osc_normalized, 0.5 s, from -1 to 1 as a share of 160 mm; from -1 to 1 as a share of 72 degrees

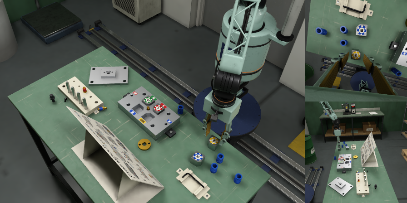R 668 332 82, -1 0 -100, 15 -99 0, 64. Base. Camera 1390 741 1198, -44 -50 -75, -74 67 -1

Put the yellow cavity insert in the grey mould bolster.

[-0.009, 0.002, -0.128, 0.003, -0.005, 0.001, 0.30, 0.000, 0.000, 0.000]
